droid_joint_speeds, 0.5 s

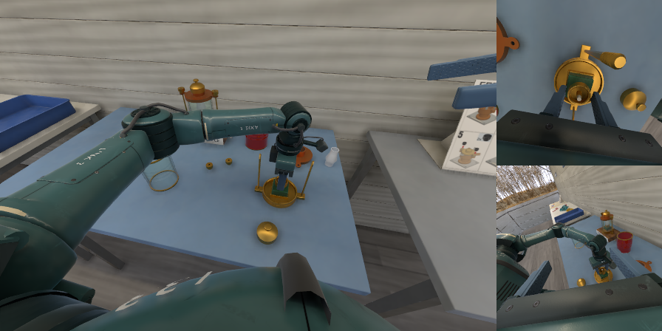R joints 51 55 -6 117 -60 77 -14, 387 -175 409, 22 93 -31, 97 -25 -7, 110. L joints 82 10 -88 77 -97 89 -25, 491 -2 71, -1 0 -100, -100 3 1, 47. Torso joints 356. Base. Head 13 44. Camera 109 18 488, 70 16 -70, 22 -98 0

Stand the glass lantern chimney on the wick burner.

[-0.08, -0.01, -0.24, -0.08, -0.42, -0.14, -0.01, 0.46, 0.14, 0.18, 0.18, 0.25, 0.14, 0.08, 0.12, 0.57, 0.000, 0.000, 0.000, 0.000, 0.00, 0.00]
